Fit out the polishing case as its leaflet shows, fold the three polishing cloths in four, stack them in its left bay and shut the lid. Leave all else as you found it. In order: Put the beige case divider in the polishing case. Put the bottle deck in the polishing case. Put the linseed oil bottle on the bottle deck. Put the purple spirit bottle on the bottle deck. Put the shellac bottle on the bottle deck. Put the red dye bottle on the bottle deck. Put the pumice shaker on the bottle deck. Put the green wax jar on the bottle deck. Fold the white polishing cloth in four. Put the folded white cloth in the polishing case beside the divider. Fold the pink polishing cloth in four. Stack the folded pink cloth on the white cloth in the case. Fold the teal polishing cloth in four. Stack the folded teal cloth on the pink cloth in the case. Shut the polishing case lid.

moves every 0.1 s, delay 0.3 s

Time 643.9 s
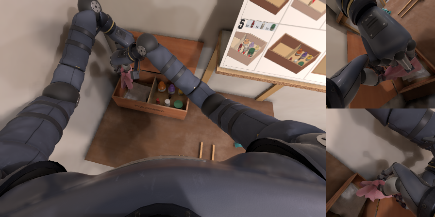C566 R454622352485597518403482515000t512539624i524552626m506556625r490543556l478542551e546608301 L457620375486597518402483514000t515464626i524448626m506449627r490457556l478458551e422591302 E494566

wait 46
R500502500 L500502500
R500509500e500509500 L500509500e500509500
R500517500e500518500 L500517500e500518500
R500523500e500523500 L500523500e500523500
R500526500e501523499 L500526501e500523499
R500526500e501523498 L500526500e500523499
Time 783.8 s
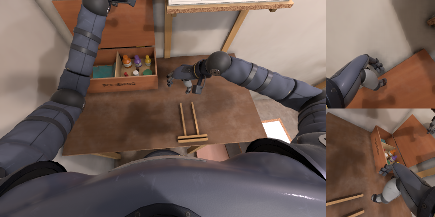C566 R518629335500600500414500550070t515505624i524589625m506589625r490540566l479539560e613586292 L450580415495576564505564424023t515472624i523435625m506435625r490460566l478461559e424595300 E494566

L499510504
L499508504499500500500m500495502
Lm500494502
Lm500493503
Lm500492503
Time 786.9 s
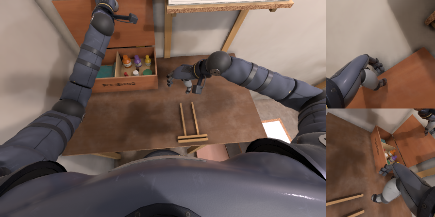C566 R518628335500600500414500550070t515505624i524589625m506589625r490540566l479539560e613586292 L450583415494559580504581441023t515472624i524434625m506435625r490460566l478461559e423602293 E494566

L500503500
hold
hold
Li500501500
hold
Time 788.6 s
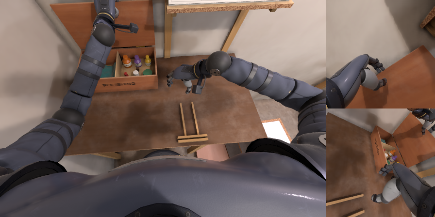C566 R518628335500600500414500550070t515505624i524589625m506589625r490540566l479539560e613586292 L451584407494557582504582443023t515472624i524435626m506434626r490460566l478461559e421608286 E494566

L501504490m500503499
L501504492i500501500
L501503495m500503499
L501503496
hold
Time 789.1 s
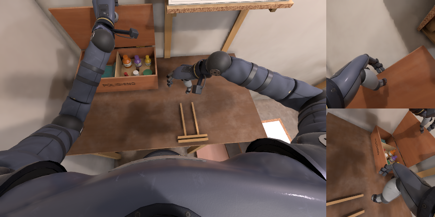C566 R518628335500600500414500550070t515505624i524589625m506589625r490540566l479539560e613586292 L451584401494557582504582443022t515472624i523436625m506434625r490460566l478461559e419610282 E494566

Li500500499
hold
Li500499500
L500502502
L500500504i500499501
L499499506m500503500e497495505
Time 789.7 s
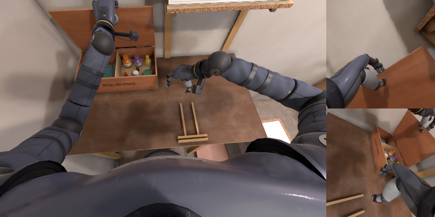C566 R518628335500600500414500550070t515505624i524589625m506589625r490540566l479539560e613586292 L451584399494557582504582443022t515472624i524436624m506435625r490460566l478461559e419611282 E494566

L499502507
L499507505m500501501
L500511498m500501500
L501513490
L501513486m500506498
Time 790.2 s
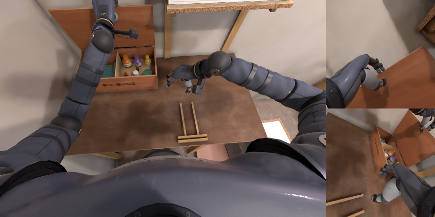C566 R518628335500600500414500550070t515505624i524589625m506589625r490540566l479539560e613586292 L451584401494557582504582443023t515472624i524434625m506434626r490460566l478461559e419610283 E494566

L501513486i500503499m500508498
L501514486i500504499m500509498
L501515486m499509497
L501516487i499504499m499509497
L501517488m499510497
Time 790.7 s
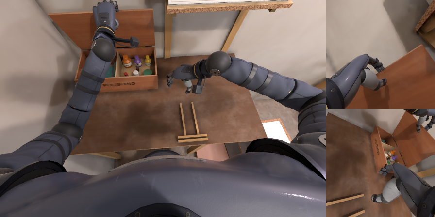C565 R518628335500600501414500550070t515505624i524589625m506589625r490540566l479539560e613586293 L452587393494556583504583444025t515472624i524433625m507431626r490460566l478461559e418614277 E494566

L501519488i500503500e496506485
L500520489
L500521490
L500522491m500508499
L500523492i500500501
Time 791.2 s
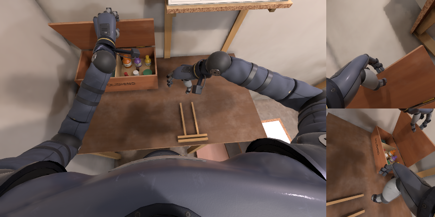C565 R518628336500600501414499550070t515505624i524589625m506589625r490540566l479539560e612587293 L452590384495555583504583445022t515472624i524436625m506434625r490460566l478461559e417618269 E494566

L500524494i500499501
L500525495497500500500i500497501
L500526496m500505500
L500526498497500500500i501495502
L500525500i501494502m501504500
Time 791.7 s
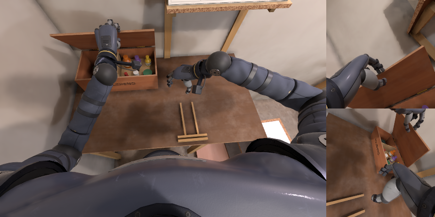C565 R518628336500600501414499550070t515505624i524589625m506589625r490540566l479539560e612587294 L453595376495554584503584446019t515472624i523439624m506437624r490460566l478461559e417622261 E494566

L499522503i501493502m501503500
L499520507497499499500i501492502m501502501
L499516509i501491502
L499506506499500500500i500497501m500498501
Lt500496499i500502499m500496500
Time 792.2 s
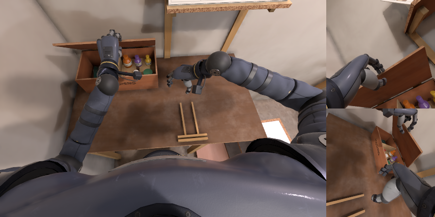C565 R518628335500600501414499550070t515505624i524589625m506589625r490540566l479539560e612587293 L453602372494555583504583445020t516472624i524435626m507439624r490460566l478461559e419624253 E494566

hold
Lt499495499
L500500501t499494499i500501500
L500503500t499494499m499499500
L501506496t500494499
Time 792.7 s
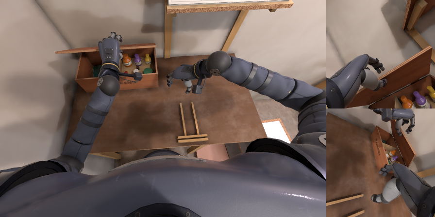C566 R518628335500600501414500550070t515505624i524589625m506589625r490540566l479539560e613586292 L453603372494556583504583444025t515475625i524434625m507435625r490460566l478461559e419624252 E494566

L501511493501499500500t500495499
L500515491e508505485
L501516491501499500500t500496500e507505484
L501516492
L501517492501500500500
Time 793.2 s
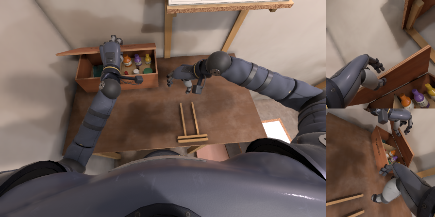C566 R518628335500600500414500550070t515505624i524589625m506589625r490540566l479539560e613586292 L454608369494555583504583445021t515471624i524435625m506434625r490460566l478461559e422625247 E494566

L500517492502500500500
L500517492
L501517492t500498499e505501487
L501517493501500500500e498499491
L500516493e501500490
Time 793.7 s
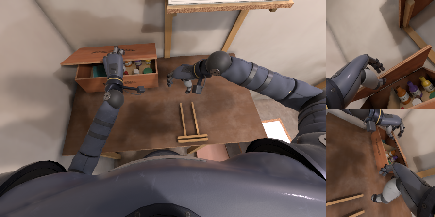C566 R518628335500600500414500550070t515505624i524589625m506589625r490540566l479539560e613586292 L454616365493553584504585447021t515471625i524435625m506434625r490460566l478461559e428628238 E494566

L500517493501500500500e505501489
L501516493502500500500e501500492
L501517494e497499494
L500517494502500500500e496499496
L500517495
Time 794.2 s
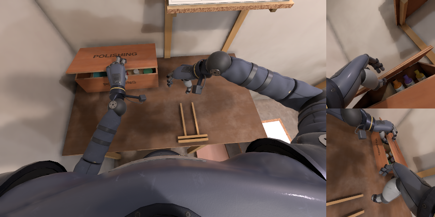C566 R518629335500600500414500550070t515505624i524589625m506589625r490540566l479539560e613586292 L454626361493552585504586449022t515472624i524435625m506434625r490460566l478461559e428628233 E494566

L500517495t501497499
L500515497
L500513498t501497499
L501510499
L500507499
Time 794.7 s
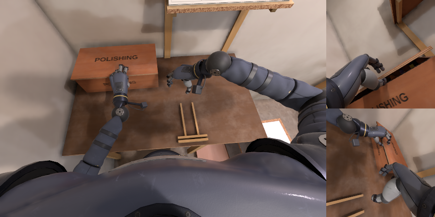C566 R518629335500600500414500550070t515505624i524589625m506589625r490540566l479539560e613586292 L454635359493550586504587450022t515472624i524435625m506434625r490460566l478461559e426627232 E494566

L500504499
hold
Lt500497500
hold
Lt500502500i500496500m500496500
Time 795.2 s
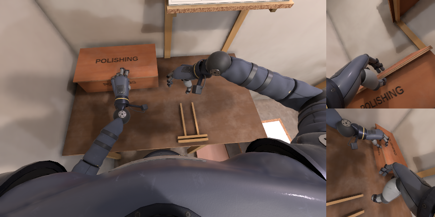C566 R518629335500600500414500550070t515505624i524589625m506589625r490540566l479539560e613586292 L455638359493550586504587450021t515471624i524435625m506434625r490460566l478461559e424627233 E494566

L500500495t500512500i500488500m500488500
L500500489t500524500i500480500m500480500
L501500482498500500500t500524500i500481500m500481500
L501500477497500500500t500514500
L500498475497500500500
L499496476495500500500
L499495476493500500500
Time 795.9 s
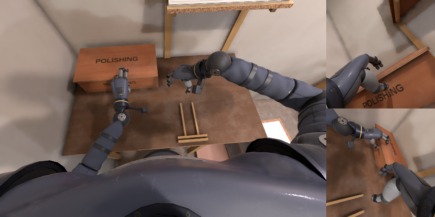C566 R518629335500600500414500550070t515505624i524589625m506589625r490540566l479539560e613586292 L455638353493552585504586449066t515494625i524413626m506413625r490460566l478461559e424626226 E494566

L499494476493500499500t500499500
L499492477492499499500
L499491478492500500500
L499491481492500500500
L499493484493500499500
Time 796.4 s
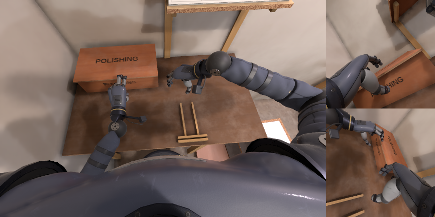C566 R518629335500600500414500550070t515505624i524589625m506589625r490540566l479539560e613586292 L454636340494561579505580440070t515496624i524411626m506411625r490460566l478461559e425624212 E494566

L499494488495500499500
L500496491497500500500
L500498495498500500500
hold
hold
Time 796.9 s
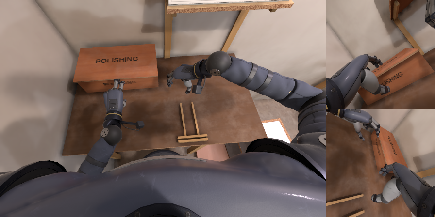C566 R518629335500600500414500550070t515505624i524589625m506589625r490540566l479539560e613586292 L454633331494570571506572430070t515496624i524411626m506411625r490460566l478461559e420621208 E494566

hold
hold
hold
hold
hold
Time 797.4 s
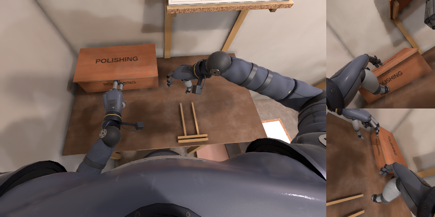C566 R518629335500600500414500550070t515505624i524589625m506589625r490540566l479539560e613586292 L454632330494571570506571429070t515496624i524411626m506411625r490460566l478461559e419621208 E494566

hold
hold
hold
hold
hold
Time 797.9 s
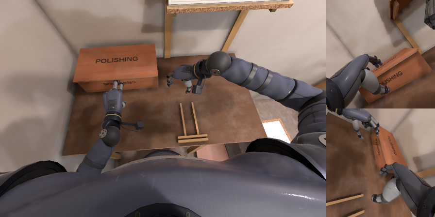C566 R518629335500600500414500550070t515505624i524589625m506589625r490540566l479539560e613586292 L454632330494571570506571430070t515496624i524411626m506411625r490460566l478461559e419621208 E494566

done
